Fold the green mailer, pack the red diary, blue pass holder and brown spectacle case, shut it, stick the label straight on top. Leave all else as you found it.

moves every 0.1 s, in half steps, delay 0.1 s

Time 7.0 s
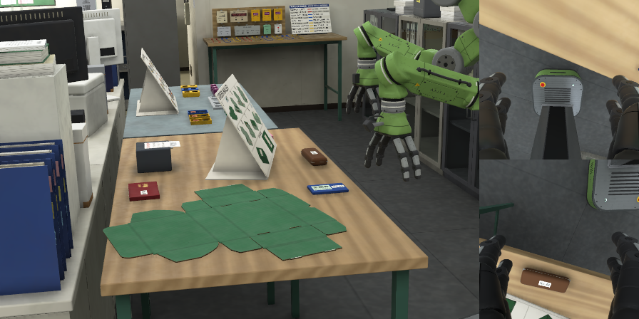C515 R597615815500600500547500412126t518426647i518574647m482574647r482426647e652569763 L589624677500600500453500588126t518574647i518426647m482426647r482574647e665577678

R503498499 L503498499
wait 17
R498500496 L506498499502496501500t500499500i500501500m500501500r500499500
R467500475502506497500t500506500i500494500m500494500r500506500 L520490499504476505500t500494500i500506500m500506500r500494500
R436498451505510493500t500512500i500489500m500489500r500511500 L534484499509454508500t500488500i500512500m500512500r500488500
R421496441503512492500i500489500m500489500r500511500 L542480499510444510500t500488500i500512500m500512500r500488500
R420498436503512492500t500509499i500490499m500490499r500510499 L543480498510442510500t500491500i500511500m500511500r500489500
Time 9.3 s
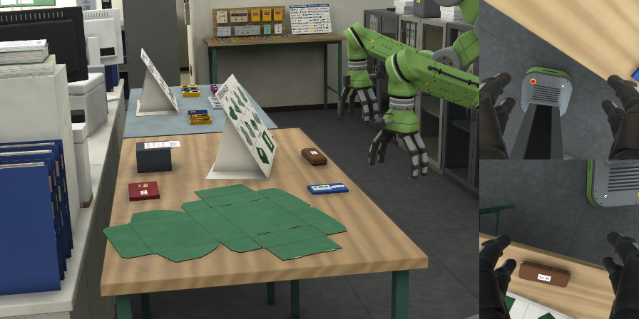C515 R588615808504600502543500410115t518435647i518566647m482566647r482434647e649570765 L594622678495600504434494575114t518565647i518435647m482435647r482565647e670579677

R431498428503512492500t500505500i500496500m500496500r500504500 L542480499510442510500t500494500i500511500m500511500r500489500
R442498419502512494500t500501500i500501500m500501500r500499500 L542480499509442511500t500495500i500511500m500511500r500489500
R452498411502514494500t500504501i500487501m500487501r500513501 L542480499506442512500t500495500i500511500m500511500r500489500
R460498407502514494500t500497500i500498500m500498500r500502500 L543480501505442513500t500494500i500511498m500511498r500489498
R461498405502512494500t500501500i500498500m500498500r500502500 L543482501504442515500t500492500i500511494m500511494r500489494
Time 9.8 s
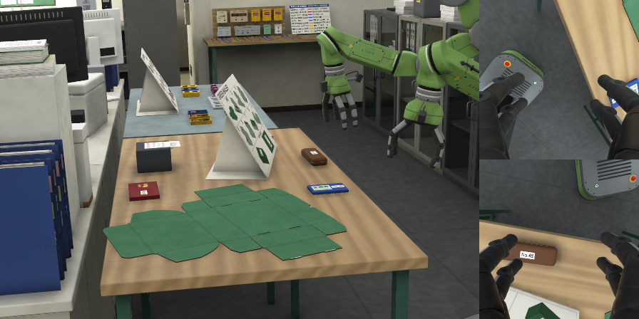C515 R571615787513599504531500405097t518442647i518555647m482555647r482445647e638569768 L604616678481598505406480529088t518555647i518451647m482451647r482549647e685585677

R460498407500512493500i500505499m500505499r500495499 L540482501504446512500t500492500i500512489m500512489r500488489
R461498405500512493500e450480485 L524488500503466507500t500491498i500513486m500513486r500487486
R461498405500512493500e449474479 Lt500491494i500510489m500510489r500490489e509500501
R468500405500512493500e451472476 L502502501t500491491i500503494m500503494r500497494e497502501
R478500405500514493500e458476473 Lt500491488i500502498m500502498r500498498e497506501
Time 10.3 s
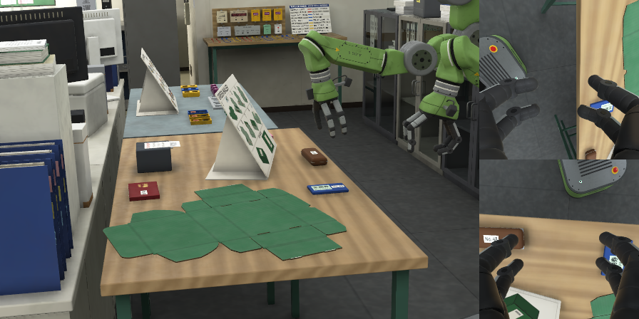C515 R561615761521598505520501402100t518442647i518558647m482558647r482442647e625565764 L610613678472596500404472498055t518541643i518470632m482470632r482530632e697588678

R490498401500514493500e466478472 Lt500490491i500502499m500502499r500498499e497504501
R501496399498512492500e471480468 Lt500490499i500509497m500509497r500491497e497504501
R509496399498512492500e475482469 Lt500504505i500501500m500501500r500499500e497504501
R511498399498512492500e478482465 L503498499t500502500e497504501
R511500399498512492500e476484464 Lt500500494i500496501m500496501r500504501
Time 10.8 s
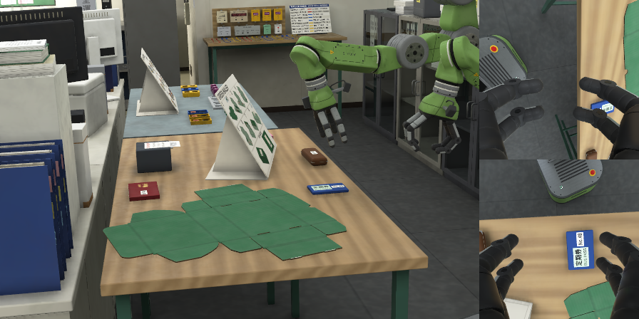C515 R560615734530595503509501400100t518442647i518558647m482558647r482442647e616559755 L610613678472596500404472498043t518533638i518474630m482474630r482526630e696589678

R510500407497512493500 Lt500495495i500503499m500503499r500497499
R508498442498508496500 Lt500491496i500512495m500512495r500488495
R504498481 Lt500500499i500499500m500499500r500501500
R503498499 Lt500501499
Lt500503499i500492503m500492503r500508503
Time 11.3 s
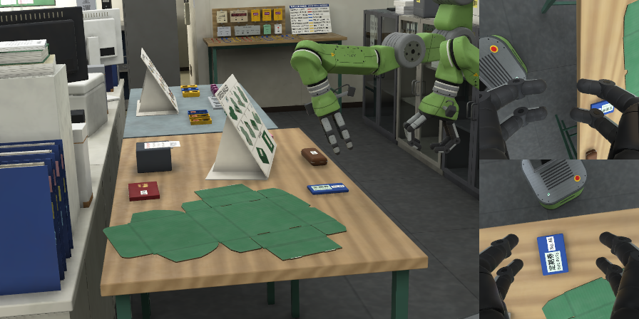C515 R562615718534594501502501400100t518442647i518558647m482558647r482442647e611557748 L610613677472596500404472498035t518528631i518477628m482477628r482523628e696589678

hold
hold
B502499502
B508494506
B517488513
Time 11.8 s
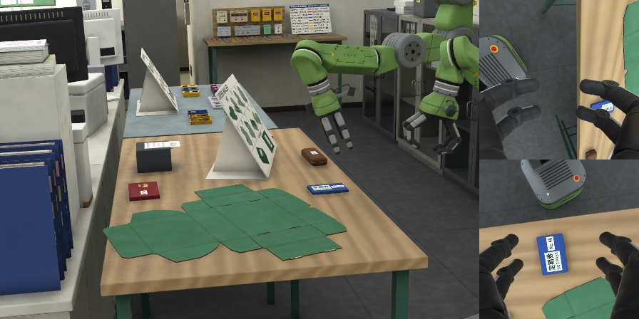C515 R561615718534594501502500400100t518442647i518558647m482558647r482442647e611557748 L610613677472596500404472498043t518530630i518471631m482471631r482529631e696589678

B525482520
L491502503498500499500 B533476526
L492502502 B541471532
B547468537
B551465540
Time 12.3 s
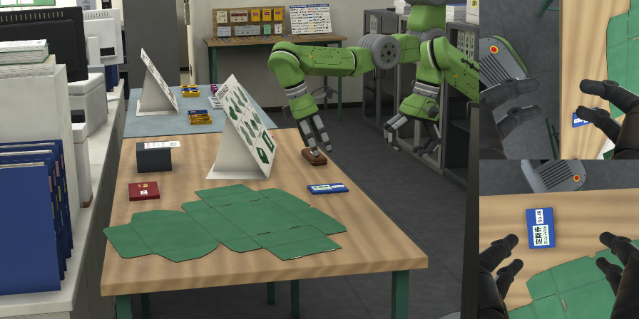C515 R545615710534594503510500401100t518442647i518558647m482558647r482442647e592557743 L597613673472596497404472491043t518530630i518471631m482471631r482529631e682589680

B554463542
B556462544
B555462543
B554463542
B551466540
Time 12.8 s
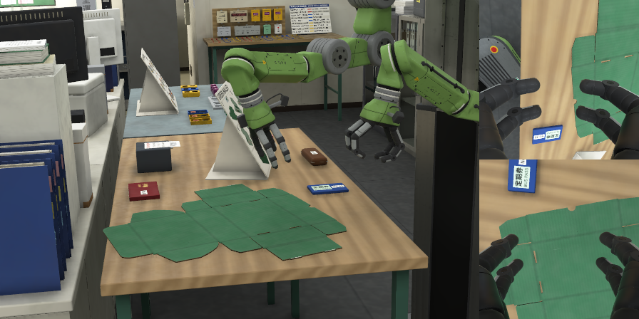C515 R515615689533594509526500403100t518442647i518558647m482558647r482442647e556557730 L572613661473596493407472476043t518530630i518471631m482471631r482529631e655589682

B546469536
B540472531
B533477526
B525482520
B516488513
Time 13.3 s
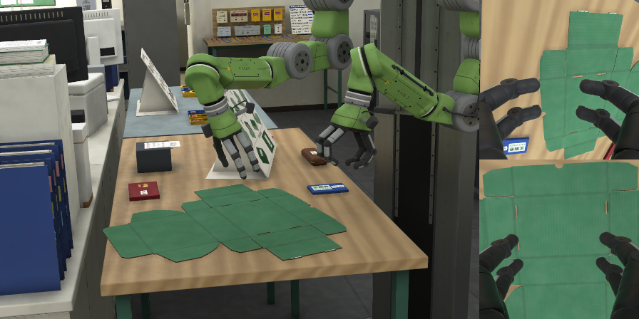C515 R493615669532594513538500408100t518442647i518558647m482558647r482442647e529557715 L553613649475596490411473464043t518530630i518471631m482471631r482529631e633589680

B507494506
hold
hold
hold
hold
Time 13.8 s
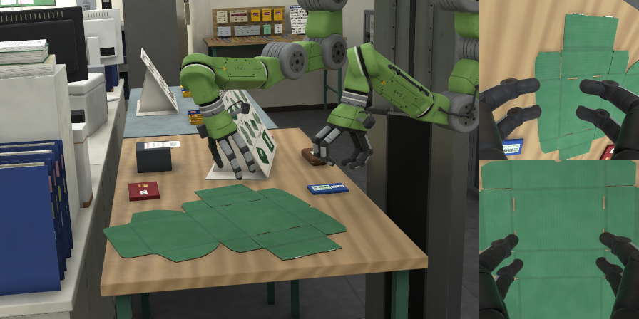C515 R490615665531594514540500408100t518442647i518558647m482558647r482442647e524557712 L550613647475596489412472462043t518530630i518471631m482471631r482529631e629589679

hold
hold
hold
hold
hold
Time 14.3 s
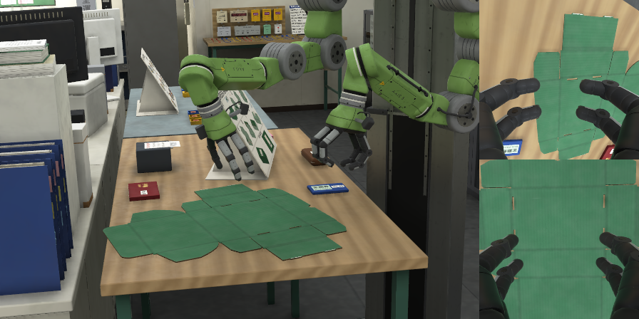C515 R489615665531594514540500408100t518442647i518558647m482558647r482442647e524557712 L550613646475596489412472462043t518530630i518471631m482471631r482529631e629589679

R502504501e498506499 L502506501e498506499
R502518501e498520499 L500520500e498520499
R500534500e498534499 L500534500e498534499
R500546500e498546499 L502546501e500544500
R502554501e498552499 L502554501e503548502
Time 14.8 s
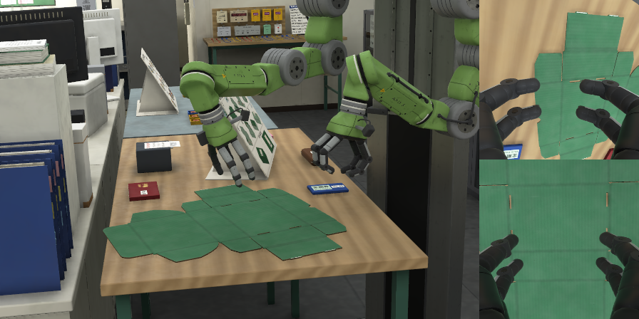C515 R489619665531594514540500408100t518442647i518558647m482558647r482442647e524561712 L550617646475596489412472462043t518530630i518471631m482471631r482529631e629593679

R503550502e500550500 L502550501e502548501
R503544502e500546500 L502544501e498546499
R502542501e498546499 L502542501e498546499
R502544501e498546499 L502544501e500546500
R502542501e498544499 L502542501e498544499
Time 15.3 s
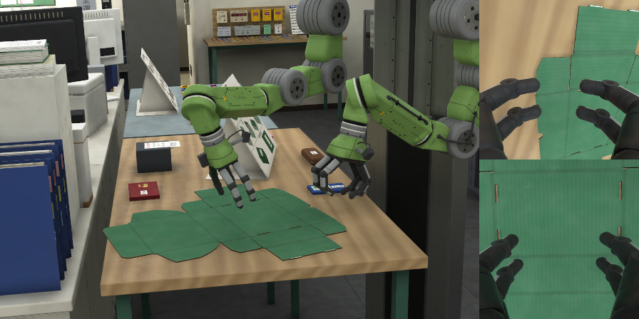C515 R489633665531594514540500408100t518442647i518558647m482558647r482442647e524574712 L550631646475596489412472462043t518530630i518471631m482471631r482529631e629606679

R502534501e498536499 L503534499e497540498
R502518501e498522499 L502518501e494528498
hold
L502500501
hold
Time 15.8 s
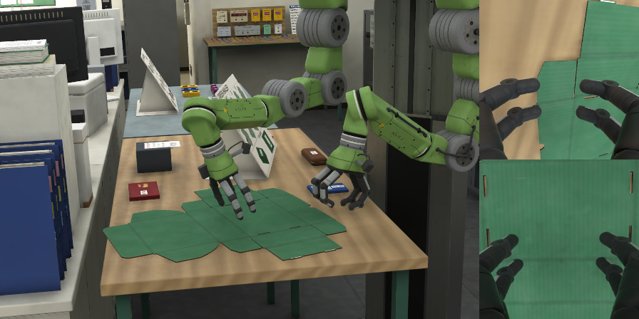C515 R489640665531594514540500408100t518442647i518558647m482558647r482442647e524582712 L550638646475596489412472462043t518530630i518471631m482471631r482529631e629614679

hold
hold
L507526505
L510548507
L508534506
L505510503
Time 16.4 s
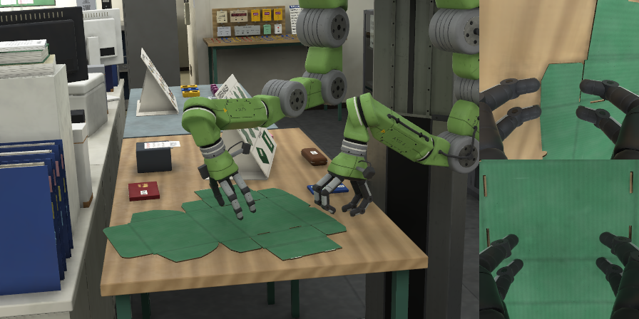C515 R489640665531594514540500408100t518442647i518558647m482558647r482442647e524582712 L551644647475596489412473462043t518530630i518471631m482471631r482529631e631616680

R502500501 L502502501500498500500
hold
hold
R513520506e508510506 L503500502
R522540510e515520510 L505500503
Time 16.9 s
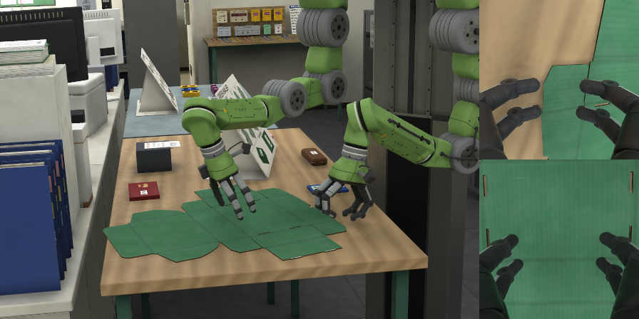C515 R489640665531594514540500408100t518442647i518558647m482558647r482442647e524582712 L551645647475596489412473461043t518530630i518471631m482471631r482529631e632616680

R520542509 L507502505
R510530500 L507502505
R515526479501498498500 L505502503
R522526457r500503501 L502506501
R527524443m500507501r500507502 L497518498
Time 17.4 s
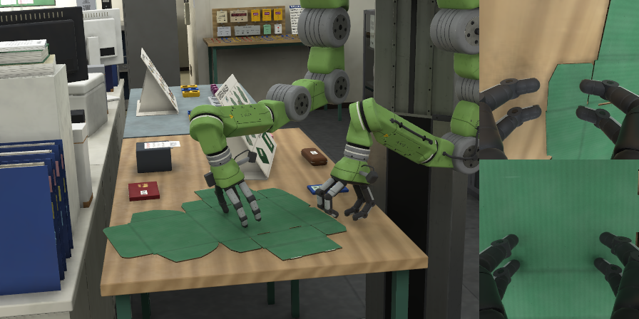C515 R493646664530595512540499408100t518442647i518558647m482552646r482437645e526586713 L553645649475596488412472461043t518530630i518471631m482471631r482529631e633616681

R530524438m500517501r500510502 L492530494
R531524437m500523501r500511503 L493530493
R533524438m500529501r500513503 L496522495
R534528441m500533499r500513503 L499512497
R530532445m500536498r500513502
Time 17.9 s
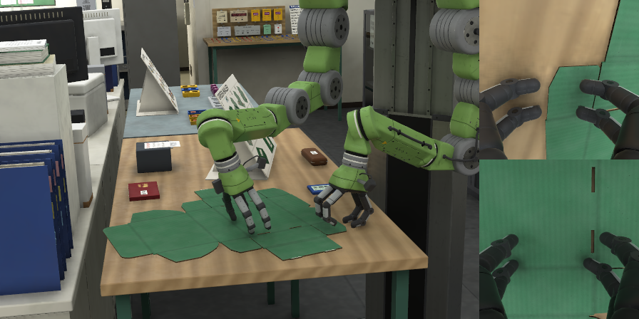C515 R499646649530595512540499409100t518442647i518558647m482540646r482437646e525586703 L552650648475596488412472461042t518530630i518472630m482472630r482529631e634617681

R520532468m500531495r500511502 Li500498502m500498502
Rm500531494 Li500497502m500497502
Rm500531493
R510532500m500532492 Li500496502m500496502
R510532500m500533491 L498508499i500496503m500496503
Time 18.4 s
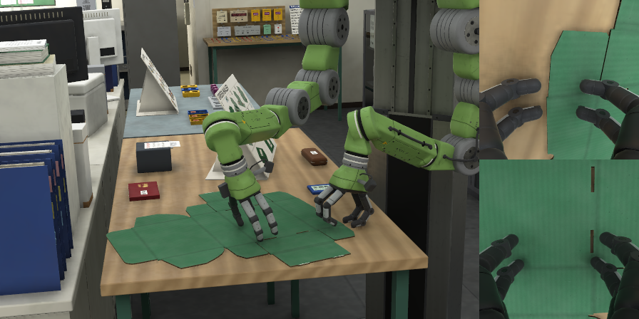C515 R501646641529595512540500408100t518442647i518558647m482551648r482443646e524586697 L552651649475596488412472461041t518530630i518472629m482473629r482529631e634617681

R512534503m500533491r500506503 L496502509m500495503
R513534509m500533490r500504503 L493496524i500495503
R513536513r500502503 L487498537
R516538516501500491500m500530490r500499503 L482500541
Rr500497503 L480504537
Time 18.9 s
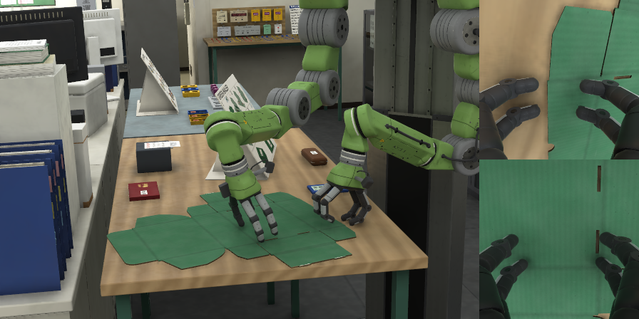C515 R501646642528595513540501409100t518442647i518558647m482558647r482449646e525586698 L551650652475596488412473461044t518530630i518469632m482469631r482529631e634617681

Rr500493502 L479506527i500499500
Rr500491502 L481508514
Rm500526491r500489502 L483508503i500499500m500499501
Rm500525491r500487502 L483508496i500500501m500500501
Rr500485501 L483506493i500501500
